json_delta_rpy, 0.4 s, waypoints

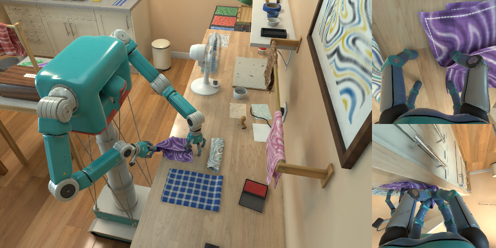R 286 -45 950, 40 66 -63, -37 75 55, 3, tips 0 -8 121, 2 0 118, 0 9 121, -10 0 122. L 497 33 923, -1 0 -100, -79 -62 0, 80, tips 0 47 123, 46 0 123, 0 -47 123, -47 0 123. Base. Camera 669 -909 2011, -16 71 -69, 98 22 -1

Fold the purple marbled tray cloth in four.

{"right": {"position": {"x": 1.1, "y": -0.3, "z": 4.8}, "rotation": {"roll": -0.2, "pitch": 0.2, "yaw": 0.1}, "grip": 0.00, "thumb": {"thumb_x": 0.0, "thumb_y": 8.9, "thumb_z": -5.4}, "index": {"index_x": -8.9, "index_y": 0.0, "index_z": -5.9}, "middle": {"middle_x": 0.0, "middle_y": -15.8, "middle_z": -9.4}, "ring": {"ring_x": 16.2, "ring_y": 0.0, "ring_z": -9.6}}, "left": {"position": {"x": 0.1, "y": 0.2, "z": -1.5}, "rotation": {"roll": 0.0, "pitch": -0.4, "yaw": -0.4}, "grip": 0.64, "thumb": {"thumb_x": 0.0, "thumb_y": 0.2, "thumb_z": -0.8}, "middle": {"middle_x": 0.0, "middle_y": 0.2, "middle_z": 0.1}, "ring": {"ring_x": 0.7, "ring_y": -1.0, "ring_z": 0.2}}, "base": {"forward": 0.3, "left": 0.0, "turn_left": 0.0}}
